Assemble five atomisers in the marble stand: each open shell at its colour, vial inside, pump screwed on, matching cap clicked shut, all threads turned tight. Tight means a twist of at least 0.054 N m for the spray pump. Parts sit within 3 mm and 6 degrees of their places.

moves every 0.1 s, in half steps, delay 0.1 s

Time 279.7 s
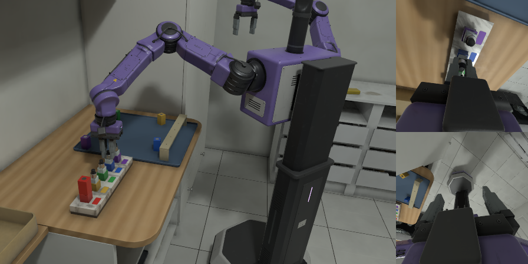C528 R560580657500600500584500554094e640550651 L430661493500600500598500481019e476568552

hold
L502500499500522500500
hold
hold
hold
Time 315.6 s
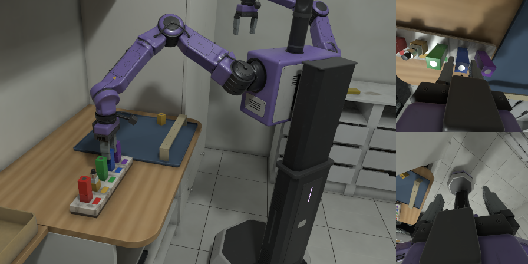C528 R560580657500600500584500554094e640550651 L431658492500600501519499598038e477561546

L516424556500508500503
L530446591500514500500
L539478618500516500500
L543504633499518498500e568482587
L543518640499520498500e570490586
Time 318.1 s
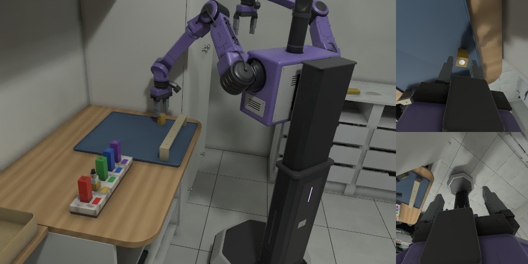C528 R560580657500600500584500554094e640550651 L466667602502600500567499575041e518550581

hold
hold
L500504500499500502500
L500510500499498504500
L500522500
L500532500
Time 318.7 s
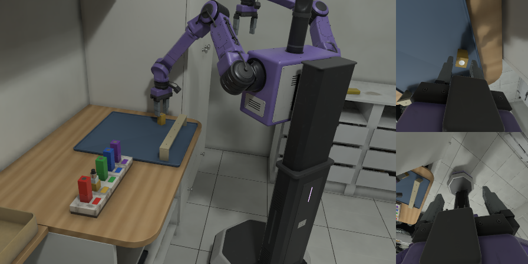C528 R560580657500600500584500554094e640550651 L466668602500600500567500575041e518551582

L500528500
hold
hold
L499500498500500500477
hold
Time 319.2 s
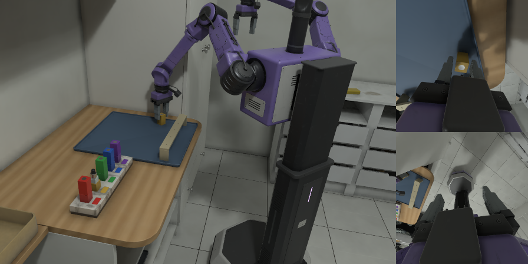C528 R560580657500600500584500554094e640550651 L466672602500600500566500575041e517552582

L500500500
hold
L500496500
L500474500
L499446496
L494412479500498500500
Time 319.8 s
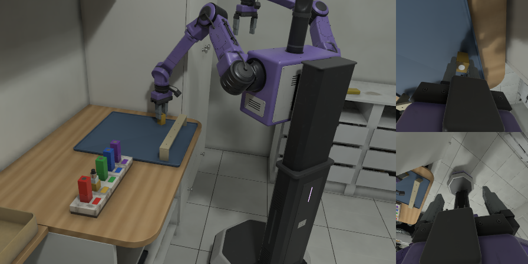C528 R560580657500600500584500554094e640550651 L466670602500600500566500575027e518551582

L490394455498496501500e522432446
L479406419498490501500e507432436
L469430390499488498500e492442434
L461456368499484498500
L458470358499484498500e477470448
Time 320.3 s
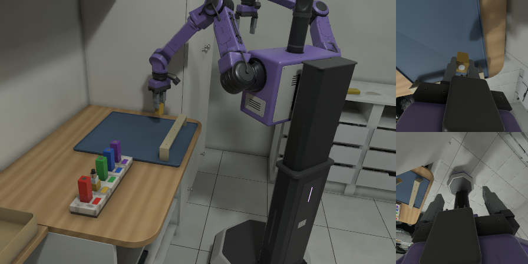C528 R560580657500600500584500554094e640550651 L462653589499600500563500578027e519539570

L460476355498484501500e476476451
L460478355498484501500e472478452
L460476355498484501500e469482448
L460476355500484500500e464484446
L459478354500484500500
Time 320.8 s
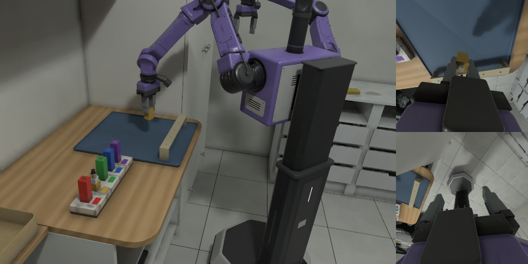C528 R560580657500600500584500554094e640550651 L454648561500600500554500584027e513534559

L457478354498484501500
L457478354498482501500
L457476354498484501500
L460476355498484501500
L457476354498484501500
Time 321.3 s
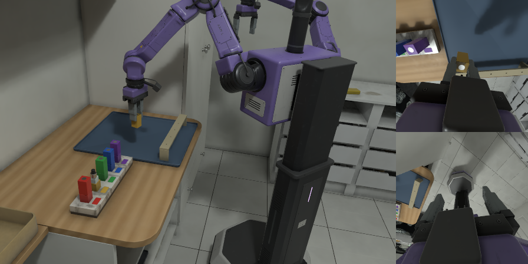C528 R560580657500600500584500554094e640550651 L446644533500600501544499590027e505532547

L457476354498484501500
L457476354498484501500
L457476354499484502500e458518437
L457476354498482501500e455526444
L457474354498482501500e452532447
